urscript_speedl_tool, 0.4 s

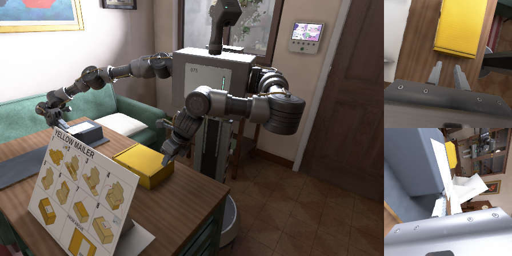R -599 541 997, 78 21 -60, 16 -98 -13, 12. L -68 493 691, -35 91 24, 57 0 82, 30. Base. Camera 629, 2 46 89, 100 -4 0

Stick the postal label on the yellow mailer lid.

speedl(in_tool([-0.001, -0.001, 0.000, 0.00, 0.01, 0.00]), a=5) # right
rq_move(243) # right
speedl(in_tool([0.000, 0.000, 0.000, 0.00, 0.00, 0.00]), a=5) # left
rq_move(184) # left
set_base([0.000, 0.000, 0.000])
